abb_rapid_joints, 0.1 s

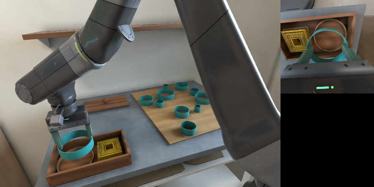R joints -56 41 77 0 62 56, 414 414 79, 0 -1 -100, -1 100 -1, 85. Torso joints 437. Base. Camera -43 304 437, 88 -23 -42, -28 -96 -5
MoveAbsJ [-56.4,41.0,76.7,-0.3,62.3,55.8], vmax, fine, tool0;
g_MoveTo 85.1;
Set_torso [437.4];
Set_base [0.0,0.0,0.0];

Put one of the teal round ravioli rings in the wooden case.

MoveAbsJ [-58.2,41.3,76.7,0.1,62.0,57.5], vmax, fine, tool0;
g_MoveTo 88.0;
